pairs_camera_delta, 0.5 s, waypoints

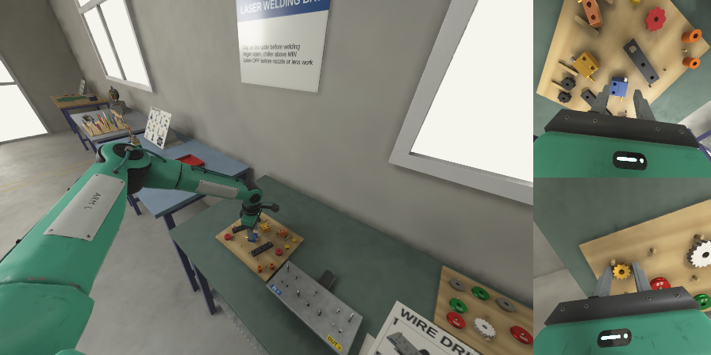R 726 487 469, 0 83 55, -64 -42 64, 38. L -56 227 796, 1 84 55, -29 52 -80, 44. Base. Camera 690, 0 -84 -55

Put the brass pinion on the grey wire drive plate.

R: position x=+0 y=-1 z=+0 grip=-21 | L: position x=+0 y=+0 z=+0 | base forward=+0 left=+0 turn_left=+0.0
